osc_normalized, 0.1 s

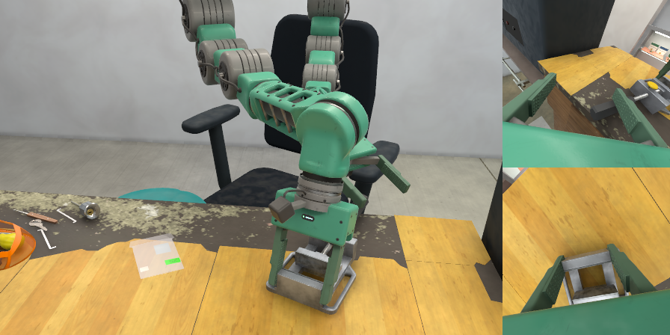R 658 -576 24, 11 -33 -94, -95 -31 0, 72. L 596 -283 48, 93 -19 -30, -19 -98 1, 103. Base. Camera 1013 -986 496, -67 59 -45, 66 75 0

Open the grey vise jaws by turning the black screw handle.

[0.000, 0.000, 0.000, 0.000, 0.000, 0.000, -0.19, 0.099, 0.037, -0.016, 0.000, 0.000, 0.000, -1.00, 0.000, 0.000, 0.000]
